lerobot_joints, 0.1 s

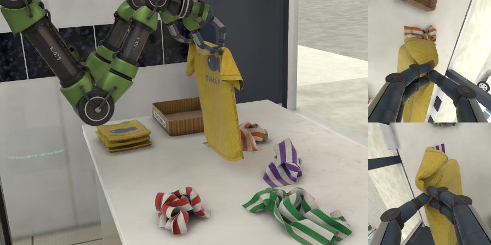R joints -8 21 128 -13 -78 -169, 635 -182 427, 53 0 -85, -84 14 -52, 0, tips 0 -8 145, 12 4 147, -12 4 146. L joints -21 23 124 -25 -78 -161, 635 87 426, 53 0 -85, 84 14 52, 0, tips 0 6 145, 12 -6 147, -12 -6 146. Torso joints 721. Base. Camera 137 -1485 644, 27 91 -30, 95 -30 -5
{"right_j1.pos": -7.5, "right_j2.pos": 20.8, "right_j3.pos": 128.3, "right_j4.pos": -12.6, "right_j5.pos": -78.1, "right_j6.pos": -168.8, "right_grip.pos": 0, "right_thumb_x.pos": 0.0, "right_thumb_y.pos": -8.4, "right_thumb_z.pos": 145.0, "right_index_x.pos": 11.5, "right_index_y.pos": 3.7, "right_index_z.pos": 146.8, "right_middle_x.pos": -11.5, "right_middle_y.pos": 4.2, "right_middle_z.pos": 145.7, "left_j1.pos": -20.8, "left_j2.pos": 23.0, "left_j3.pos": 123.9, "left_j4.pos": -25.1, "left_j5.pos": -78.2, "left_j6.pos": -161.4, "left_grip.pos": 0, "left_thumb_x.pos": 0.0, "left_thumb_y.pos": 6.0, "left_thumb_z.pos": 145.4, "left_index_x.pos": 11.5, "left_index_y.pos": -6.3, "left_index_z.pos": 147.4, "left_middle_x.pos": -11.5, "left_middle_y.pos": -6.1, "left_middle_z.pos": 146.5, "t1.pos": 721.3, "forward.pos": 0.0, "left.pos": 0.0, "turn_left.pos": 0.0}

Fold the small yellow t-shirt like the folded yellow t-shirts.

{"right_j1.pos": -7.1, "right_j2.pos": 22.7, "right_j3.pos": 124.1, "right_j4.pos": -12.3, "right_j5.pos": -76.5, "right_j6.pos": -168.7, "right_grip.pos": 0, "right_thumb_x.pos": 0.0, "right_thumb_y.pos": 15.7, "right_thumb_z.pos": 131.0, "right_index_x.pos": 11.5, "right_index_y.pos": -16.1, "right_index_z.pos": 135.9, "right_middle_x.pos": -11.5, "right_middle_y.pos": -13.4, "right_middle_z.pos": 136.9, "left_j1.pos": -19.9, "left_j2.pos": 24.8, "left_j3.pos": 119.7, "left_j4.pos": -24.8, "left_j5.pos": -76.7, "left_j6.pos": -160.5, "left_grip.pos": 0, "left_thumb_x.pos": 0.0, "left_thumb_y.pos": -18.8, "left_thumb_z.pos": 130.6, "left_index_x.pos": 11.5, "left_index_y.pos": 15.1, "left_index_z.pos": 136.3, "left_middle_x.pos": -11.5, "left_middle_y.pos": 12.0, "left_middle_z.pos": 137.3, "t1.pos": 721.4, "forward.pos": 0.0, "left.pos": 0.0, "turn_left.pos": 0.0}
